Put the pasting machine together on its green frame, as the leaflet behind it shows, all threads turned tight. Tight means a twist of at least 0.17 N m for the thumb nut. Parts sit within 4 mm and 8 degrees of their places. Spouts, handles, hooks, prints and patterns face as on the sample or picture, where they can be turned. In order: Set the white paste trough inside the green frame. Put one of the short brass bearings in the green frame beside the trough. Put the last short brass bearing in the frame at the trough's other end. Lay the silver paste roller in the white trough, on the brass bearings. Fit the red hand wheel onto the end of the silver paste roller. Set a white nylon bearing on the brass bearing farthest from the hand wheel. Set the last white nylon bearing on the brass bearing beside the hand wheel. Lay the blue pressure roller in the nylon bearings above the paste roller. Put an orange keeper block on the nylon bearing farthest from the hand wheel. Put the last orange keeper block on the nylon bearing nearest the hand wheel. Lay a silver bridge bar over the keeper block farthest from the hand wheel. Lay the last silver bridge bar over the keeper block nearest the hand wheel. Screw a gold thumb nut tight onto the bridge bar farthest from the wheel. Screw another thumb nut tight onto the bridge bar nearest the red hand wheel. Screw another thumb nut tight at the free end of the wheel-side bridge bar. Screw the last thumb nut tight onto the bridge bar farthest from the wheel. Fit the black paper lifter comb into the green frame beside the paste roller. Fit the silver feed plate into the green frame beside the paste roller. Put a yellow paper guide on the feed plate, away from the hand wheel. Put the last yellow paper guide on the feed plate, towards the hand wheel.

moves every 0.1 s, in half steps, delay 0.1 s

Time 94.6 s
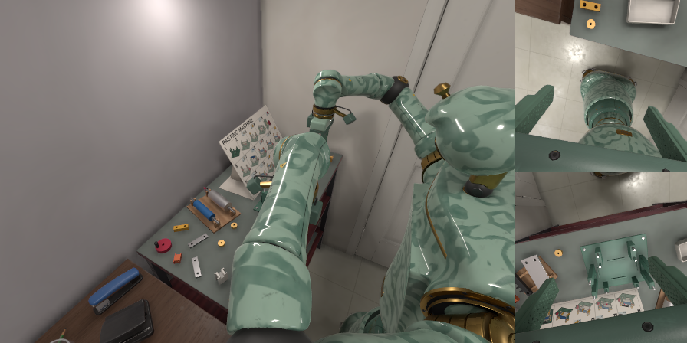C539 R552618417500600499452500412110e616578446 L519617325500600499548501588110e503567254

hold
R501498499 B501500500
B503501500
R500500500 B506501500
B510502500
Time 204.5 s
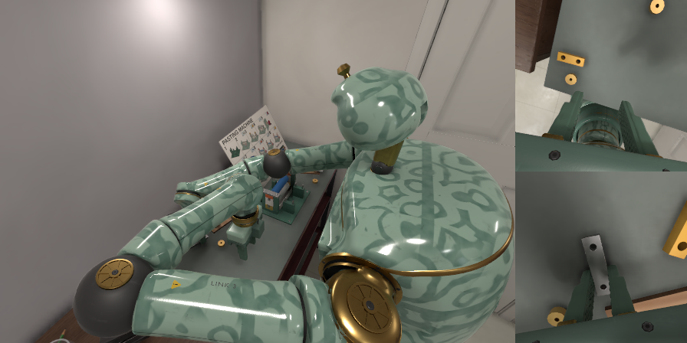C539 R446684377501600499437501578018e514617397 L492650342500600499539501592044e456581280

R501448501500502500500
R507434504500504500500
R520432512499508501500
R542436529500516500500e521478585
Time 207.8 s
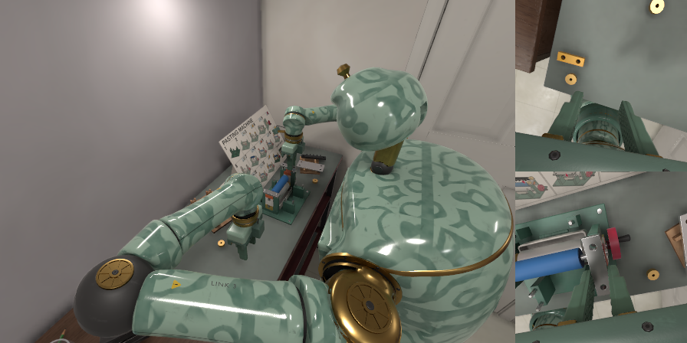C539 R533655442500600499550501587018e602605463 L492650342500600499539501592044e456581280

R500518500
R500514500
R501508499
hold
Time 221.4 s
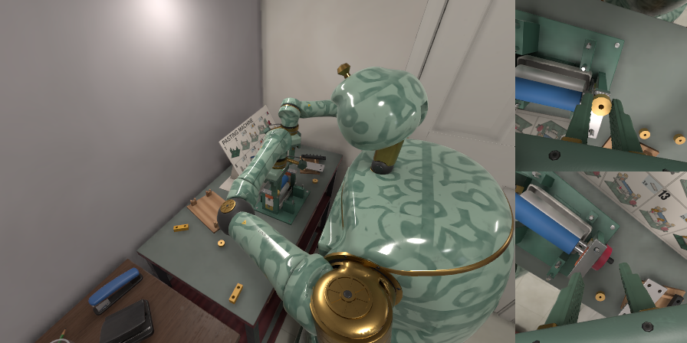C539 R530649449500600499465501594044e600602463 L516656406500600500444500417022e486616341

hold
hold
L503500500500450500510
L503500500500400500500
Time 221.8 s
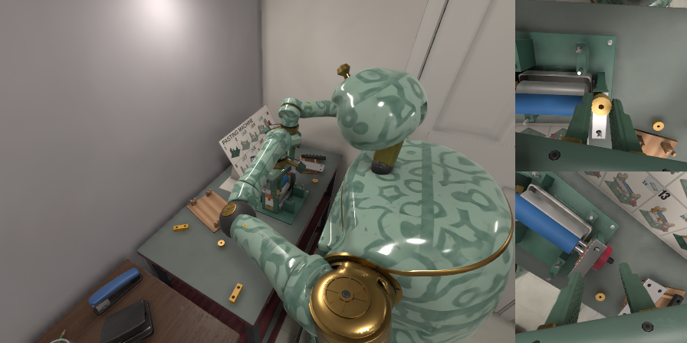C539 R530649449500600499465501594044e600602463 L516656406500600500435500424022e487618341

L501500499501382499500
L499498499501382499500e489470497
L499498499500380500500
L503498500500380500500
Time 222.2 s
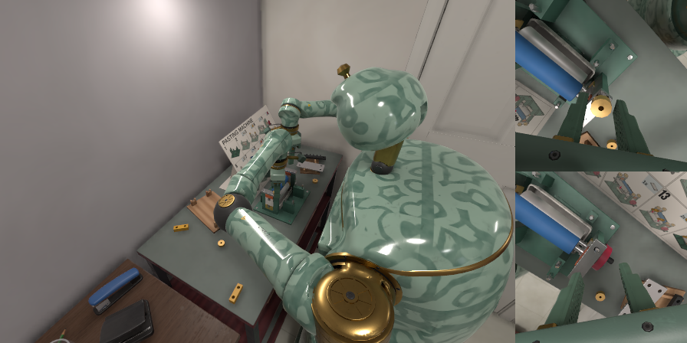C539 R530649448500600499465501594044e600602463 L516657406500600500509500400032e484611341

L501498501500382500500
L500498500500382500500
L500498497501380499500
L499498499501380499500e497468497
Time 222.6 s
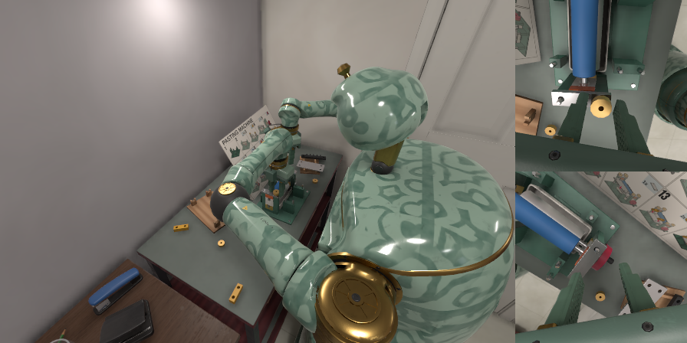C539 R530649449500600499465501594044e600602463 L516657406499600500583501445032e484602341

L500498500499382499500
L501498499499382499500
L501500499500380500500
L500500500500380500500
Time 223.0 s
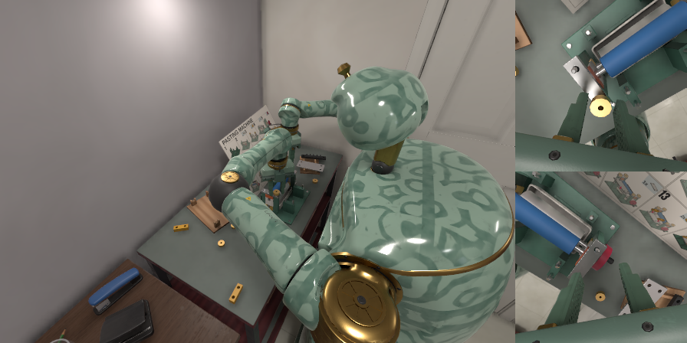C539 R530649449500600499465501594044e600602463 L516657406500600500595500531032e484594341

L500498500500382500500
L500498497500382500500
L500498497500382500500
L501498499500390500500
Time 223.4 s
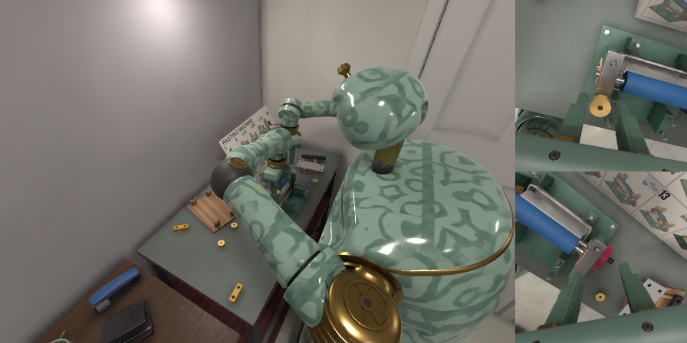C539 R530649449500600499465501594044e600602463 L516657406500600499535501594032e486585341

L501498499500430500500
L500498500500482500483
L500500500501546499500
L500500500501596499500
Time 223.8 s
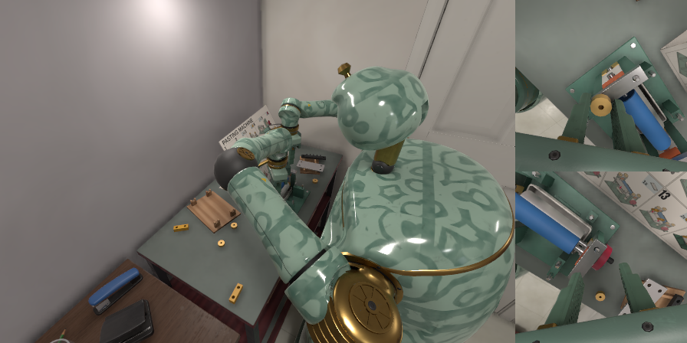C539 R530649448500600499465501594044e600602463 L516657405500600499485501599022e489580342

L500500500500616500500
L500500500501620499500
L500500500501622499500
L501500501501622499500
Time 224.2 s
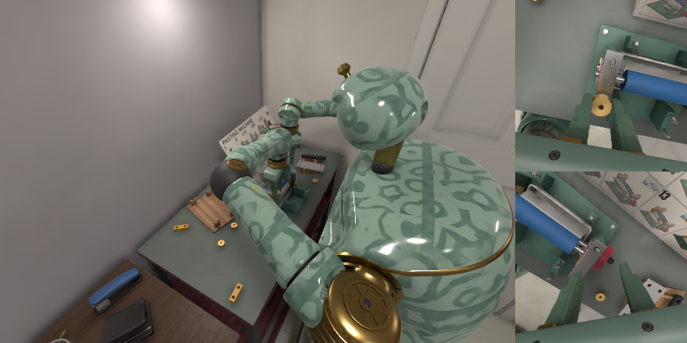C539 R530649448500600499465501594044e600602463 L516657406500600499559501581022e485588341

L501500501501620499500
L501500501501618499500
L501500501500618500500
L501500501500620500500
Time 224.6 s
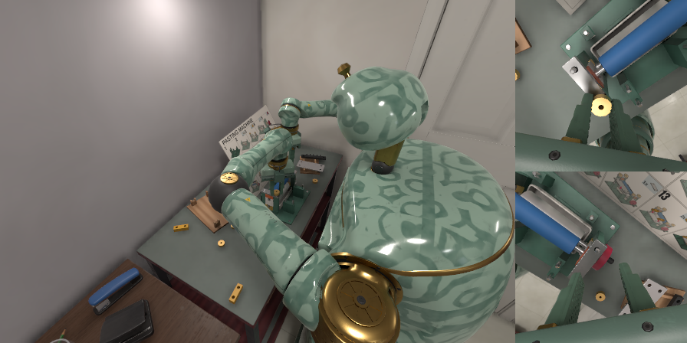C539 R530649448500600499465501594044e600602463 L516657406500600500600501504022e484597341

L501500501500620500500
L503500500500620500500
L503500500500620500500
L503500500500620500500e507544502
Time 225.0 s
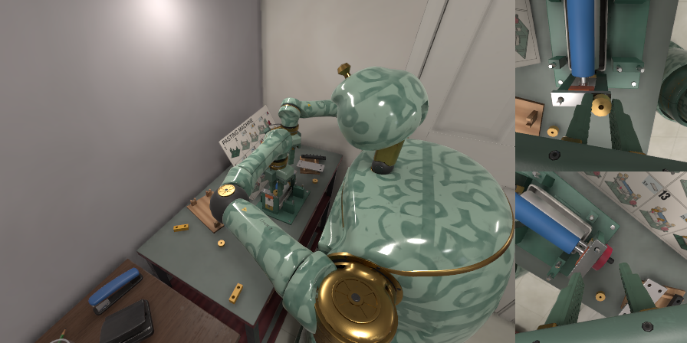C539 R530649448500600499465501594044e600602463 L516657406499600500566501425022e483605341

L503500500500620500500
L503500500500620500500
R501498499 L503500500500618500500
L503500500500610500500
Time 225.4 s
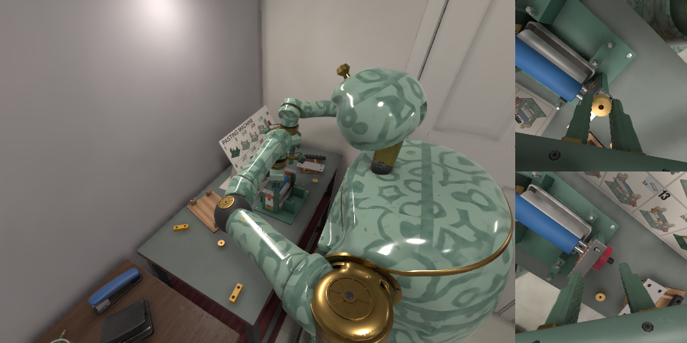C539 R530649448500600499465501594044e600602463 L516657406500600501483501402022e485613341

L501500499500570500500
L501500499500518500510e506512500
L501500499500456500500
L503500500500406500500
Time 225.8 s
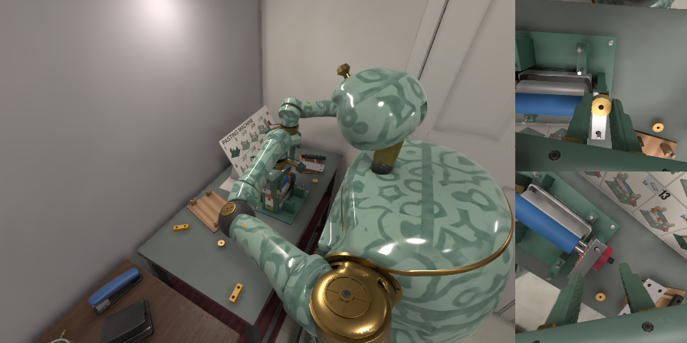C539 R530649448500600499465501594044e600602463 L516657406500600501437501423024e487617341

L500498500500384500500
L500498500499380499500e490466501
L501498499499380499500
L501498499500380500500
